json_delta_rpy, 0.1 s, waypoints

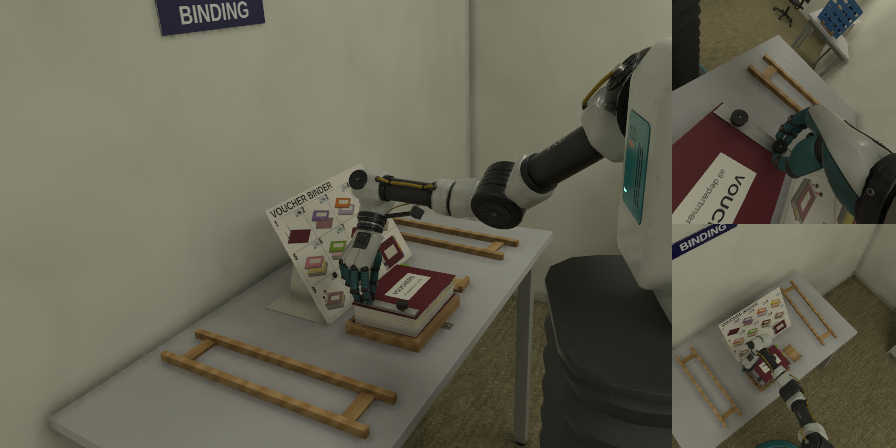R 476 -436 95, 0 0 -100, 28 96 0, 21, tips 15 28 124, 24 65 126, 6 64 125, -10 40 67, -21 39 60. Base. Camera 235 659 696, 25 -90 -36, -97 -23 -9

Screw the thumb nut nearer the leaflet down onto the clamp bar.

{"arm": {"position": {"x": -1.2, "y": -1.2, "z": -0.3}, "rotation": {"roll": -0.6, "pitch": 0.1, "yaw": -13.0}, "grip": 0.04, "thumb": {"thumb_x": 1.0, "thumb_y": 9.9, "thumb_z": -3.0}, "index": {"index_x": -1.1, "index_y": -7.0, "index_z": -2.6}, "middle": {"middle_x": 0.0, "middle_y": -4.4, "middle_z": -2.5}, "ring": {"ring_x": 0.0, "ring_y": 0.0, "ring_z": -2.5}, "little": {"little_x": 0.5, "little_y": 0.5, "little_z": -2.0}}, "base": {"forward": 0.0, "left": 0.7, "turn_left": 0.0}}
